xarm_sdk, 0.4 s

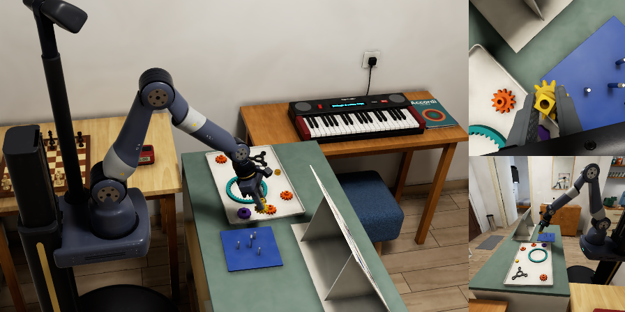R 549 -50 125, 38 -18 -91, -45 -89 -1, 21. Base. Camera 140 -1382 1378, 18 77 -61, 98 -21 3
arm.set_servo_cartesian([548.9, -50.3, 125.0, -179.2, -24.5, -27.3])
arm.set_gripper_position(161)
base.move(0.0, 0.0, 0.0)

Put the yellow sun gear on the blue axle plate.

arm.set_servo_cartesian([502.1, -126.4, 125.0, -179.3, -24.4, -36.9])
arm.set_gripper_position(2)
base.move(0.0, 0.2, 0.0)
